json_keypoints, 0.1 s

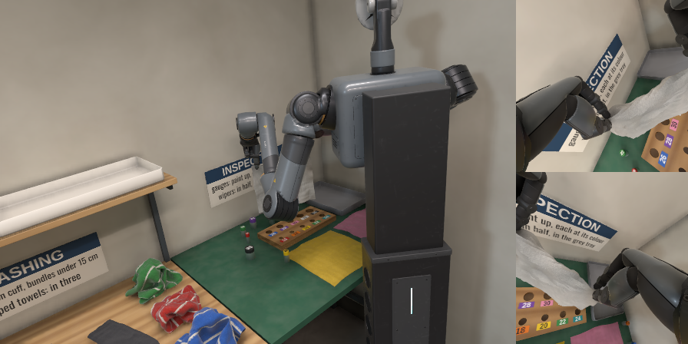R 394 212 298, 0 0 -100, 100 9 0, 0, tips 17 30 124, 23 44 123, 6 45 63, -14 43 56. L 384 398 299, 1 0 -100, -100 -8 -1, 0, tips 17 -27 123, 23 -43 122, 6 -45 63, -14 -43 56. Base. Camera -1007 341 770, 94 4 -34, -1 -99 -13
{"right": {"points": [393.9, 211.5, 417.7, 384.0, 210.8, 297.7, 403.9, 212.6, 297.7], "thumb": [16.8, 29.9, 123.9], "index": [23.2, 44.2, 122.7], "middle": [5.6, 45.2, 63.2], "ring": [-13.5, 42.6, 56.3]}, "left": {"points": [383.0, 398.2, 418.5, 373.6, 397.0, 298.4, 393.9, 398.7, 298.6], "thumb": [16.6, -26.9, 123.0], "index": [23.1, -42.5, 121.6], "middle": [5.6, -45.0, 63.4], "ring": [-13.5, -42.6, 56.2]}, "base": [0.0, 0.0, 0.000]}

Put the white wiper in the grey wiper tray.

{"right": {"points": [393.9, 211.4, 417.7, 384.0, 210.7, 297.7, 403.9, 212.6, 297.7], "thumb": [17.9, 38.4, 121.6], "index": [23.2, 39.5, 120.5], "ring": [-13.4, 42.7, 56.2]}, "left": {"points": [382.8, 398.3, 418.5, 373.6, 397.1, 298.4, 393.7, 398.7, 298.6], "thumb": [17.8, -30.3, 122.6], "index": [23.2, -39.7, 120.4], "middle": [5.6, -45.0, 63.3], "ring": [-13.4, -42.6, 56.1]}, "base": [0.1, 0.0, 0.000]}
